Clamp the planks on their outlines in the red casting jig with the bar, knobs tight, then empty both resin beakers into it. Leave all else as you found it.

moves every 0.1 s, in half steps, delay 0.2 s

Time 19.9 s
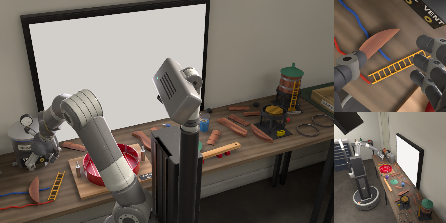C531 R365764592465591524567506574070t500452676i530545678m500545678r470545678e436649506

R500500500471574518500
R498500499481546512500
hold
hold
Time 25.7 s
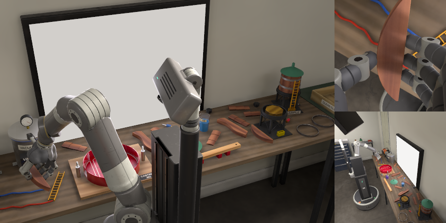C531 R366764572462592510561517577035t500469675i530528678m500528678r470528678e446645503

R501498498529424489500
R499500502536412491500
R500500500537408492500
R502500501537408492500
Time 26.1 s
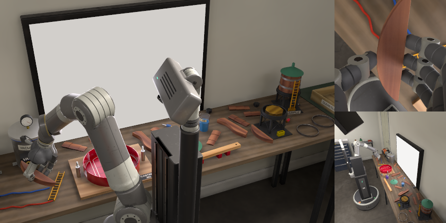C531 R366763571463592510519498598035t500469675i530528678m500528678r470528678e448645504

R500500500537410492500
R500498500538408490500
R500498500538408490500
R500500500536410491500
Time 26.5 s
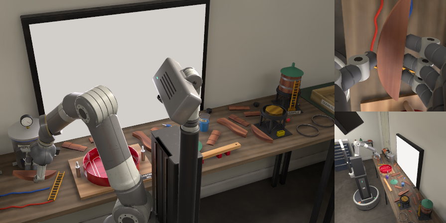C531 R366763571462592510451471582035t500469675i530528678m500528678r470528678e450645506

R500502500537410489500
R500500500538408490500
R501498498537408492500
R503500499537408492500
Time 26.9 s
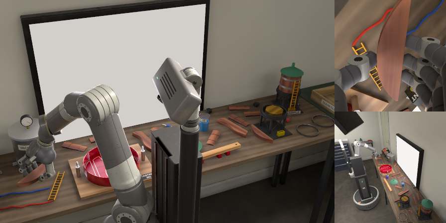C531 R366763571462592510409461512035t500469675i530528678m500528678r470528678e451644507

R500500500536414491500
R499500502522448494500
hold
R500500500
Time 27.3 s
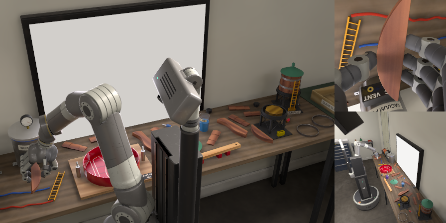C531 R366763571462592510414469460035t500469675i530528678m500528678r470528678e452644508

R499500497500500500500
hold
R500498500 B495500500
B487500499
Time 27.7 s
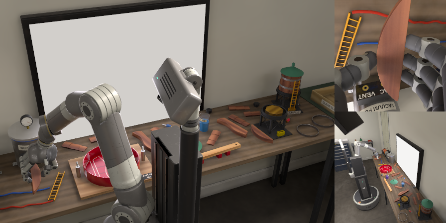C531 R366764571462592510414469459035t500469675i530528678m500528678r470528678e452644508

B478500499
B469500499
B460500499
B453500498
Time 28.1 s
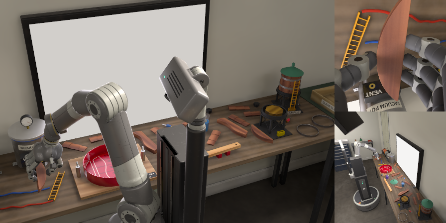C531 R374763575462592510414469460035t500469675i530528678m500528678r470528678e460644512

B447500497
B441500497
B437500497
B434500497
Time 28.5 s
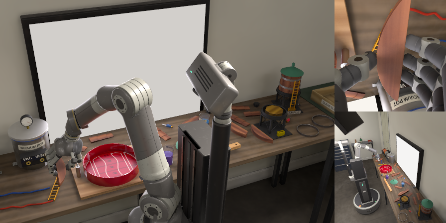C531 R396763585463592510413469460035t500469675i530528678m500528678r470528678e481644521

R500500500 B432500497
B432500497
B433500496
B435500496
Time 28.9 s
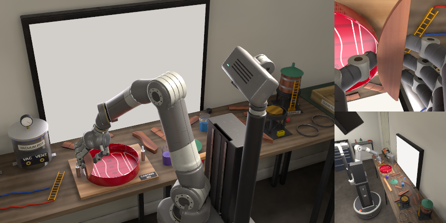C531 R428763600462592511413469461035t500469675i530528678m500528678r470528678e509644533

B438500497
B442500497
B448500497
B455500498
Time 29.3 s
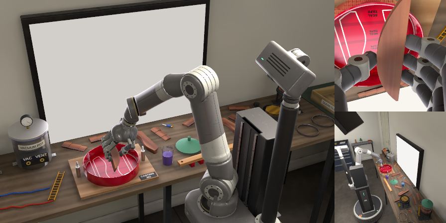C531 R450763610462592511413469462035t500469675i530528678m500528678r470528678e534644544

B463500498
B471500498
B480500499
B489500500
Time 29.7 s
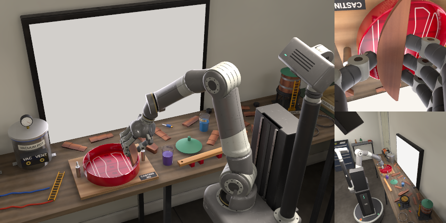C531 R468763617462592511413469463035t500469675i530528678m500528678r470528678e550644551

hold
hold
hold
hold
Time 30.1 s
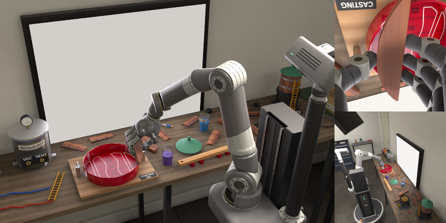C531 R469763618463592511413469463035t500469675i530528678m500528678r470528678e552644552

hold
R489506507499500495500
R478516515495498488500
R462528526493496480500
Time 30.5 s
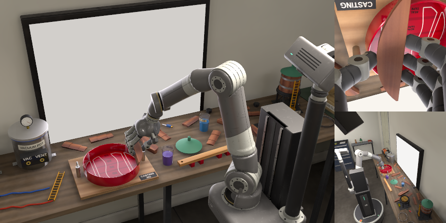C531 R468764618464593511412470463035t500469675i530528678m500528678r470528678e551645552

R451534536492496474500
R442540540491496472500
R442546540491494472500
R452550535493494475500
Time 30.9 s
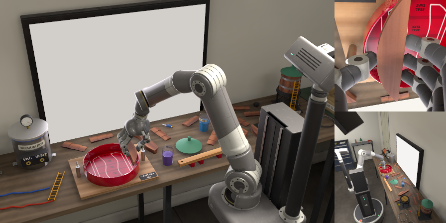C531 R457772626484599503409486461035t500469675i530528678m500528678r470528678e531654560

R464552526494496483500
R480552514496498491500
R492552507500500496500
R497544501
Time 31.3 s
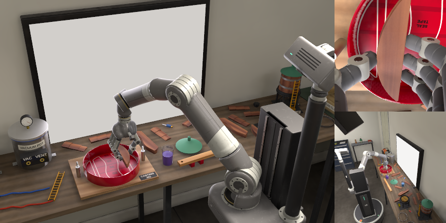C531 R451784631497600498409496459035t500469675i530528678m500528678r470528678e514668569

R498534499
R500522500
R502514501
hold
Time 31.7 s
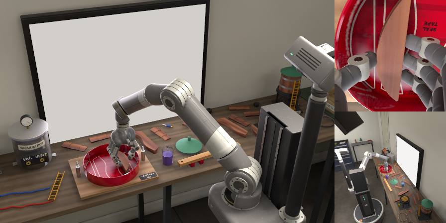C531 R450791631497600499409496459035t500469675i530528678m500528678r470528678e511671570

hold
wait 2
Rt500508498i500495498m500495498r500495498
R500500500t500503500i500498500m500498500r500498500
Rt500499500i500501500m500501500r500501500
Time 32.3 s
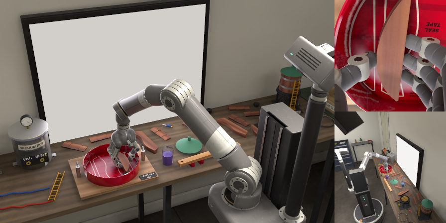C531 R451791631496600499409496459035t500469675i530528678m500528678r470528678e511671571

Rt500498500i500502500m500502500r500502500
Rt500497500i500504500m500504500r500504500
Ri500503500m500503500r500503500
hold
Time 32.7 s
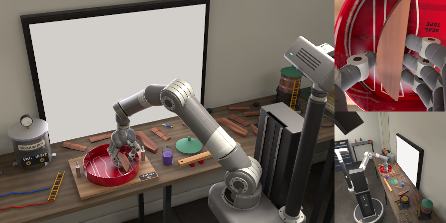C531 R450792631496600499409496459040t500467675i530530678m500530678r470530678e511671571

Ri500502500m500502500r500502500
Rt500499500i500502500
R498498499501500494500
R497496498504500489500m500501500
R495496497508500482500
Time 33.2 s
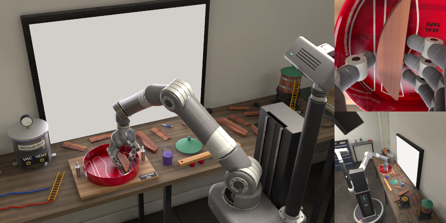C531 R451791631497600499409497459044t500465676i530533678m500533678r470533678e510672570

R495494497512498475500t500499500
R493492496515498470500
R493490496516500465500
R495492497517500463500
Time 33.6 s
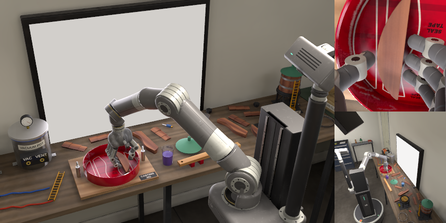C531 R450790631513599506410514459045t500465676i530533678m500533678r470533678e503677565

R497494501517498463500
R503494502515500467500
R510494503514500471500
R515496506511500476500
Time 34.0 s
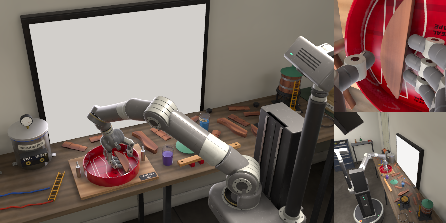C531 R450788631538591517417542462046t500464676i530533678m500533678r470533678e493689560

R517498507508500482500
R518500508
R520500509502500497500
R520498509
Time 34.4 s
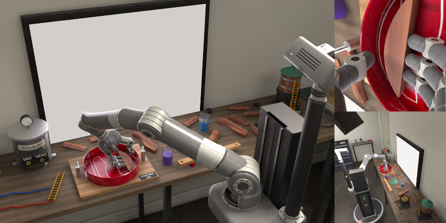C531 R454787633552582524425557466046t500464676i530533678m500533678r470533678e489694558

R517500507
R513500505
R510500503
hold
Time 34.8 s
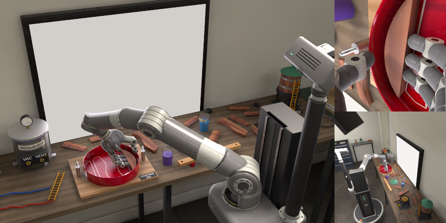C531 R457787634552582524426557466046t500464676i530533678m500533678r470533678e490692558

hold
hold
R502500501
R502500501500502500500
R503498499500504500500
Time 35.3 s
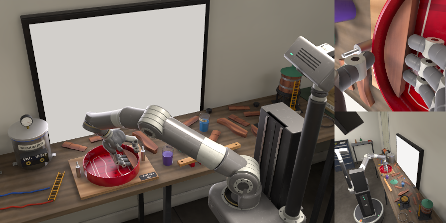C531 R458787635552582524426557466046t500464676i530533678m500533678r470533678e491692558

R503500499500504500500
R502500501
hold
hold
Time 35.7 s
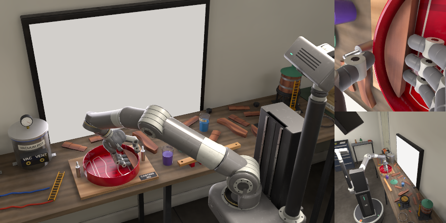C531 R458787635553582523425557468046t500464676i530533678m500533678r470533678e490692559

hold
R497494498
R493484496499498502500
R491468495497496505500
R491450495494498510500
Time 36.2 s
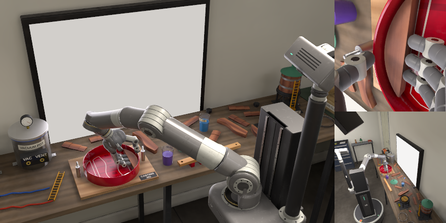C531 R458786635553582523425557467046t500464676i530533678m500533678r470533678e491691558

R494428499492498518500
R501416503490498525500
R517416510493498528500
R534424522495500529500t500495500i500504500m500505500r500505500e574420496
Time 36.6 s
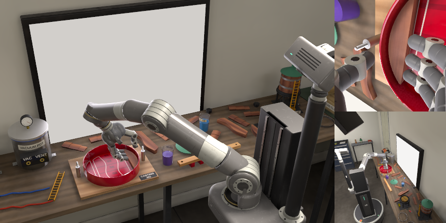C531 R456771634541589519419545463046t500464676i530533678m500533678r470533678e499679559

R555442537499500530500t500488500i500512500m500512500r500512500
R570464547504498530500
R582482554507498532500
R586492559510498531500r500504500
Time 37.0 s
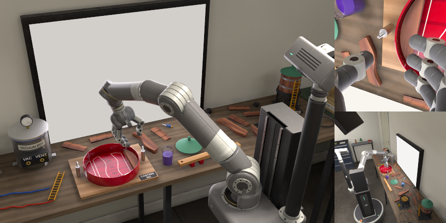C531 R465760640522596519412528462058t500459676i530540678m500540678r470540678e517662558

R589496558510498531500
R589500558510498531500
R585510556511498529500
R578522552512498528500
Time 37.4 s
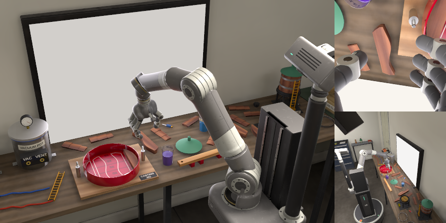C531 R483758653498597525408509461069t500453676i530545678m500545678r470545678e536651560

R566534545510498522500
R555542537508498518500
R538540527506498513500
R525532517505500507500
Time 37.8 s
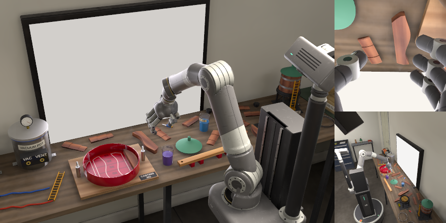C531 R499764664480593532408494460069t500453675i530545678m500545678r470545678e547649565

R512518507
hold
hold
hold
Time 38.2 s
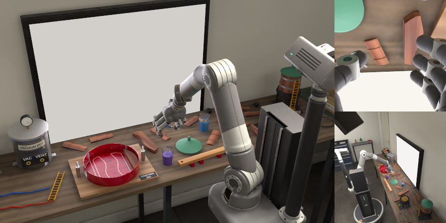C531 R504769667475591534409490460069t500453675i530545678m500545678r470545678e548649567

B497500498
B487500493
B474500485
B461501478
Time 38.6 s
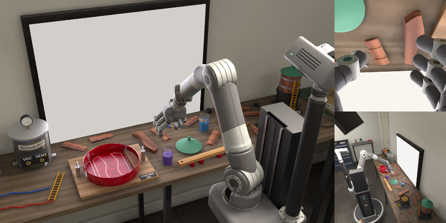C531 R508769669476591535408491461069t500453675i530545678m500545678r470545678e550649568

B451501472
R503498502 B443502470
B440502467
B440502468
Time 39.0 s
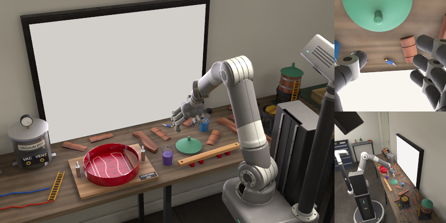C531 R541769683479591537405491469069t500453675i530545678m500545678r470545678e572649578

B443502470
B448501473
B458501478
B470501483
